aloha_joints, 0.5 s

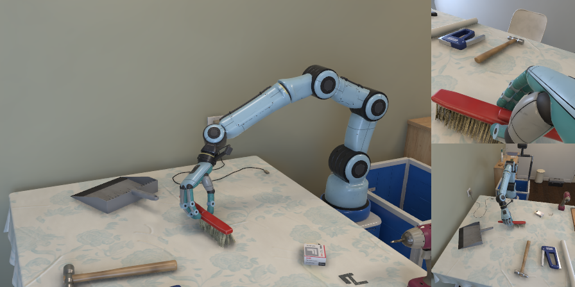R joints 3 -14 70 62 48 38 -37, 918 105 60, -9 41 -91, 98 17 -2, 30, tips 17 31 147, 24 79 149, 4 80 149, -15 74 145, -33 76 130. Camera 1496 1452 815, -39 -86 -33, -91 41 1
[0.047, -0.241, 1.222, 1.076, 0.838, 0.666, -0.638, 0.26, 0.017, 0.031, 0.147, 0.024, 0.079, 0.149, 0.004, 0.080, 0.149, -0.015, 0.074, 0.145, -0.033, 0.076, 0.130]

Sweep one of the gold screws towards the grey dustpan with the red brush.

[-0.015, -0.019, 1.087, 0.963, 0.677, 0.502, -0.288, 0.13, 0.020, 0.058, 0.139, 0.024, 0.061, 0.143, 0.005, 0.070, 0.146, -0.015, 0.074, 0.145, -0.033, 0.076, 0.130]
